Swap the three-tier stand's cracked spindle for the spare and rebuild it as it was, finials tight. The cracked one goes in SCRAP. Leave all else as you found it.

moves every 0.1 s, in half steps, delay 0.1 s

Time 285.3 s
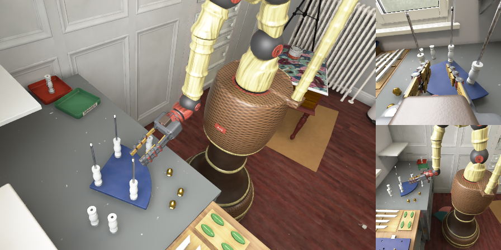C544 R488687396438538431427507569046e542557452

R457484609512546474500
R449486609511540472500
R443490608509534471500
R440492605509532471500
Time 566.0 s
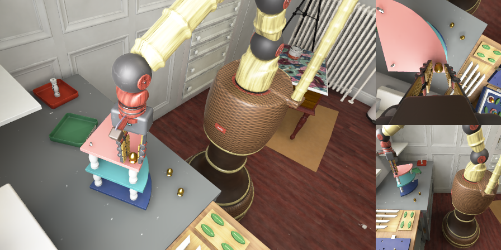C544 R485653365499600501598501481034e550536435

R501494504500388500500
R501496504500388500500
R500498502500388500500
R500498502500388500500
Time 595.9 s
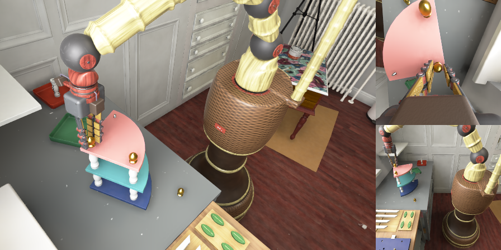C544 R453653376495600498454496411026e534544439

R502496500500516502500
R502498500498534500500
R502500500496562499500
R504500501494588499500
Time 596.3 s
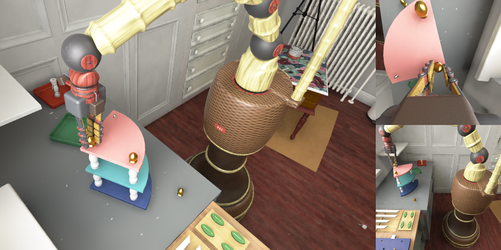C544 R453653376495600498445496417023e534544439

R504500501494606499500
R502500500492612498500
R502500500492614498500
R502500500492616498500
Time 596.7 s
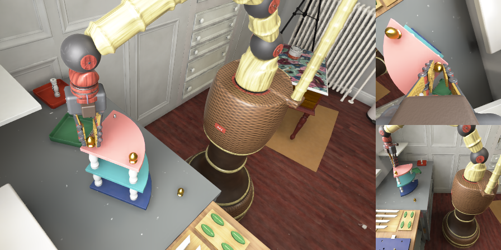C544 R453653376495600499405495470023e534545438

R502500500494616499500
R502500500494616499500
R500500500494614499500
R500500500494614499500
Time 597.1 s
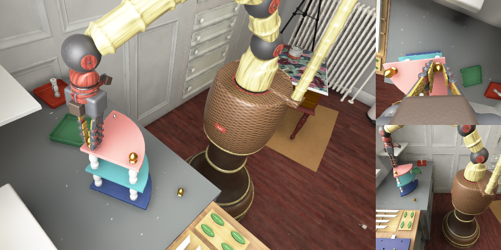C544 R453653376495600498412496547022e534545438

R500500502492614498500
R501500502492616498500
R501500502492616498500
R502500500492616498500
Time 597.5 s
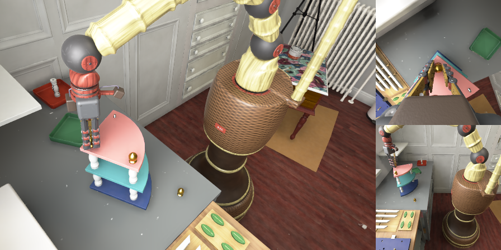C544 R453653376495600499471499596022e534545438

R500500502490614498500
R500500502490614500500
R500500502490616500500
R500500502490616500500
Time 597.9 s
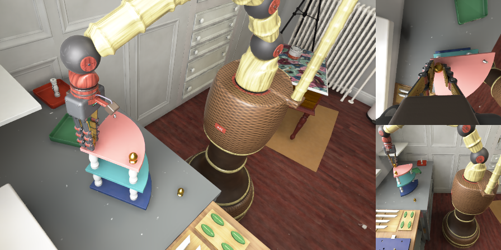C544 R453653376495600500548502588022e534545438

R500500502490616500500
R500500502491614502500
R500500502493614502500
R500500502494614501500
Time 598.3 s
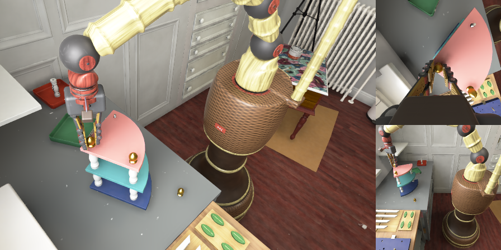C544 R453653376496600499593504536022e534545438

R501500502492606500500
R501500504494592501500
R501500504496566501500
R501500502498542501500
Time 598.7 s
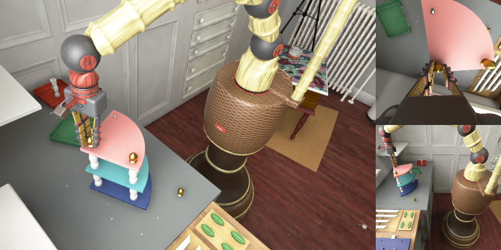C544 R453653376495600498590503456022e534545438

R501500502498520501500
hold
hold
R501500502500500500512
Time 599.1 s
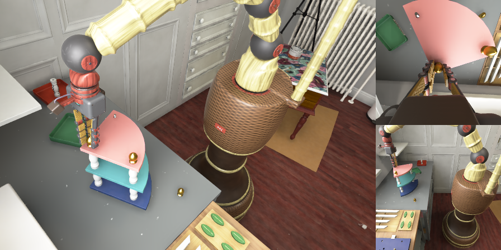C544 R453653376495600498580503439022e535545438

hold
hold
hold
hold
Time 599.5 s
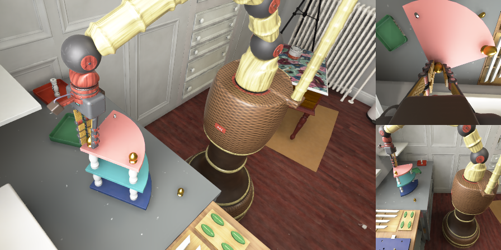C544 R453653376495600498579503439022e534545438

hold
hold
hold
R501496502
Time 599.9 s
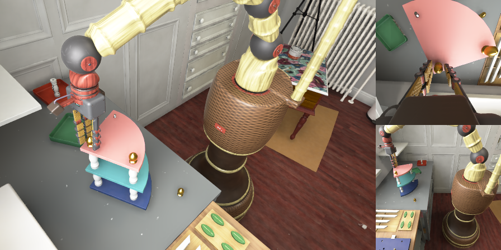C544 R453654376495600498579503439034e534545439

hold
R501496502500496500500
R501496502500484500500
R501496502501464502500
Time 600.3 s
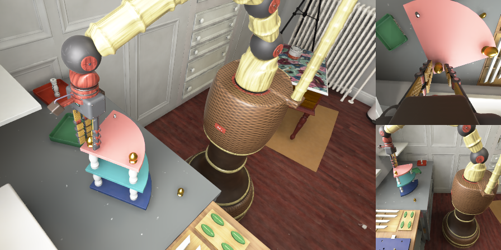C544 R453654376495600498581503441034e534545439

R501496502503434503500
R502496500505406503500
R502496500506388501500
R502496500506382501500
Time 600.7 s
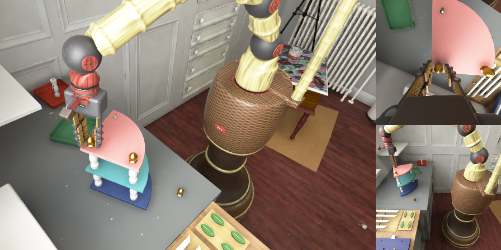C544 R453653376494600498599505487034e535544439

R501496502505382503500
R501496502505382503500
R501496502505380503500
R501496502505380503500
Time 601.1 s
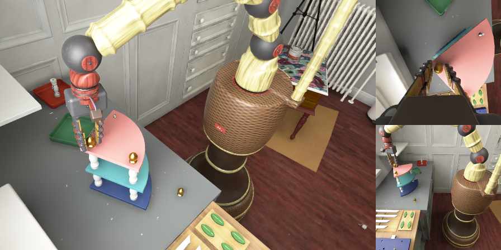C544 R453653376495600498577505563034e535544439

R501496502505380503500
R501496502507382504500
R501496502507382504500
R502496500508380502500
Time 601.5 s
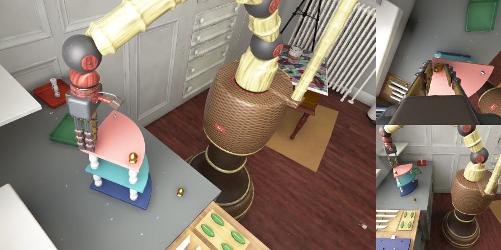C544 R453653376494600498506502600034e535544439

R502496500506380501500
R502496500505380503500
R501496502505380503500
R501496502507380504500
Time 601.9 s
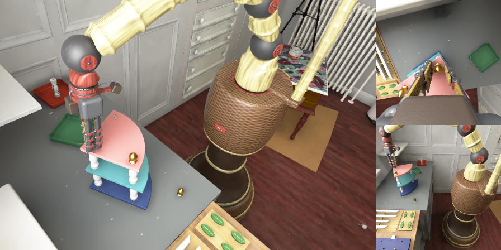C544 R453653376495600498430498572034e534544439

R501496502507382504500
R501496502505382503500
R501496502506380501500
R501494502505382503500
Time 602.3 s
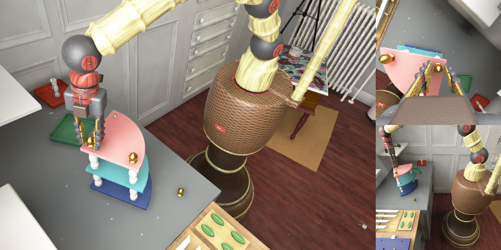C544 R453653376495600498400495498034e535544439

R502496500505390503500
R502496500505404503500
R501496502504428501500
R501496502502454500500
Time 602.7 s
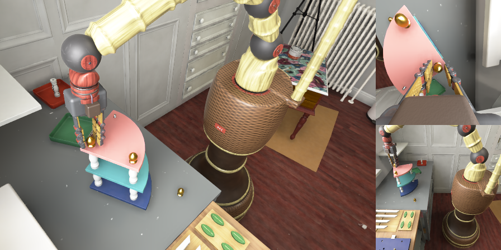C544 R453653376495600498427495432034e535544439

R501496502500478500500
hold
hold
R501496502500502500466
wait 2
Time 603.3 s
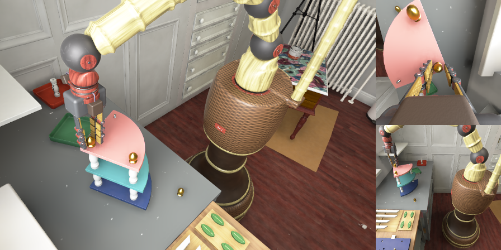C544 R453653376495600498437495422034e534544439

hold
hold
R504498501500502502500
R502498500500516502500
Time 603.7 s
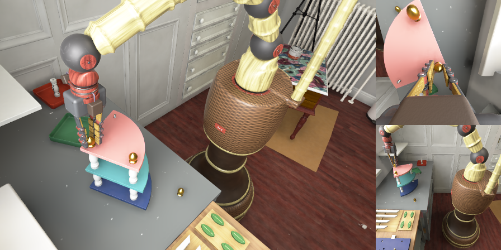C544 R453653376495600498437496422024e534544439

R502498500498536500500
R502500500496566499500
R504502501494594499500
R504502501494612499500
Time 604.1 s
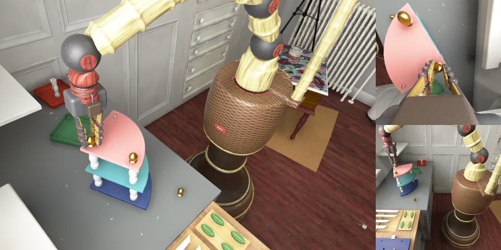C544 R453653376495600498421495439023e534545439

R502502500492618498500
R502502500492618498500
R502502500492620498500
R502502500494620499500
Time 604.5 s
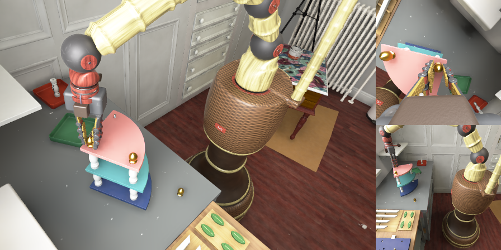C544 R453653376495600498401495513022e534545439

R502502500494620499500
R502502500492620498500
R501502502492620498500
R500502502492620498500
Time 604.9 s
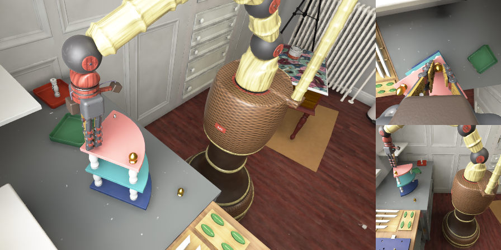C544 R453653376494600499443498582022e535545438

R500500502490620498500
R501500502490620498500
R501500502490620498500
R500500502490620498500
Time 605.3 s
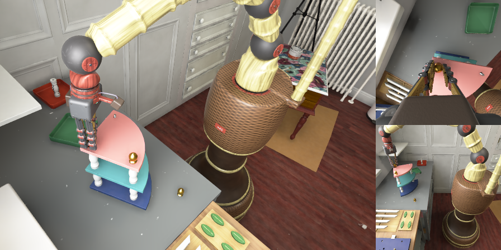C544 R453653376495600500521501598022e534545438

R501500502490620500500
R501500502489620502500
R501502502491620502500
R500502502492620500500
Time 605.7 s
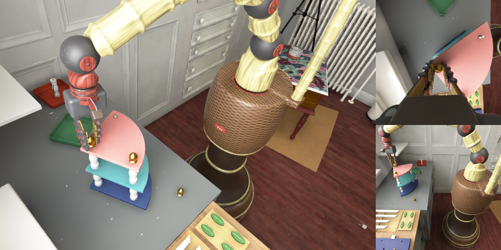C544 R453653376496600499586504551022e534545438

R500502502492620500500
R501502504492612500500
R501502502494598501500
R501500502496572501500
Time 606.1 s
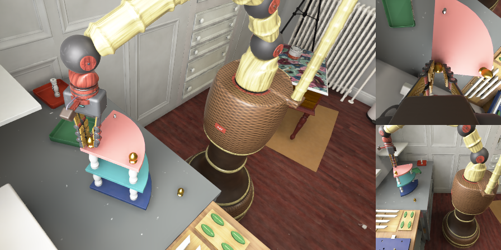C544 R453653376496600498596504473022e534545438

R501500502498546501500
R501500502498522500500
hold
hold
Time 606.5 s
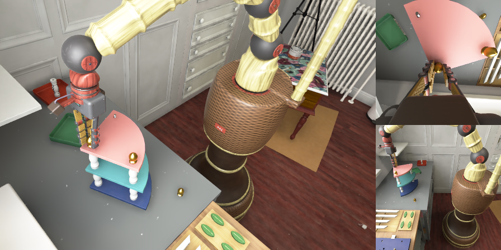C544 R453653376495600498580503440022e534545438

R501500504500500502512
hold
hold
hold
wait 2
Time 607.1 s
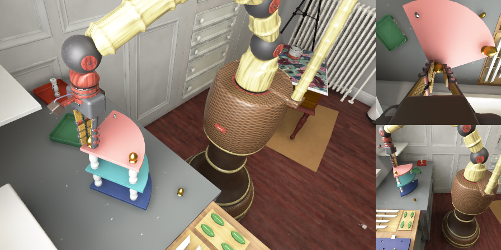C544 R453653376495600498579503439022e534545439

hold
R501498502
hold
hold
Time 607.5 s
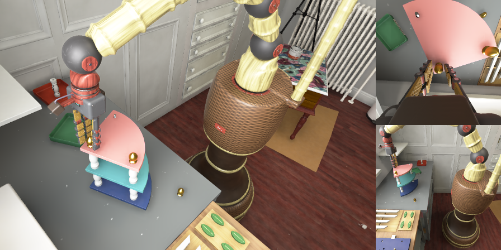C544 R453654376495600498580503439034e535545439

R502496500500498500500
R502496500500484500500
R501496502502466500500
R501496502504436501500
R501496502505410503500
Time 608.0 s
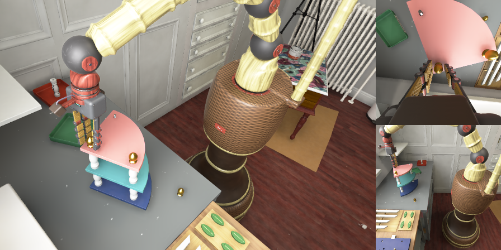C544 R453654376495600498586503448034e535545439

R502496500505394503500
R501496502505388503500
R501496502506386501500
R501496502506384501500
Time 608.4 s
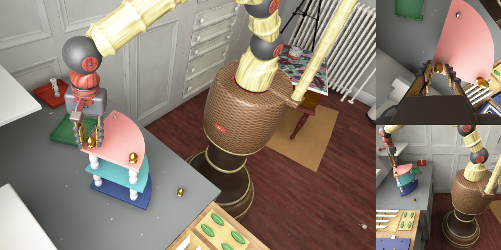C544 R453654376494600498599506514034e535544439

R501496502505384503500
R501496502505384503500
R501496502505384503500
R502496500508384502500
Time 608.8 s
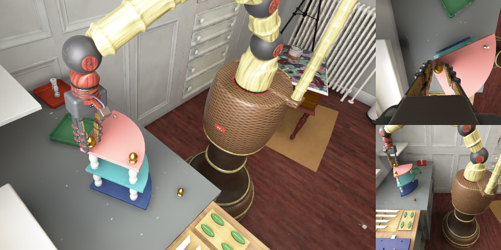C544 R453654376495600498559505581034e535544439

R502496500507384504500
R502496500505384503500
R501496502505386503500
R501494502506386501500
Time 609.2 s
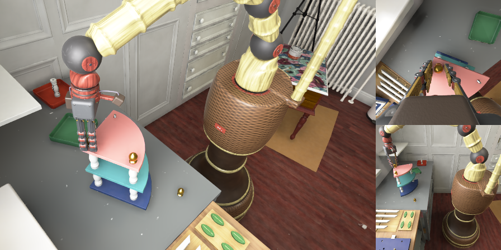C544 R453654376494600498483501598034e535544439

R501496502506384501500
R501496502505384503500
R501498502505384503500
R502496500507384504500
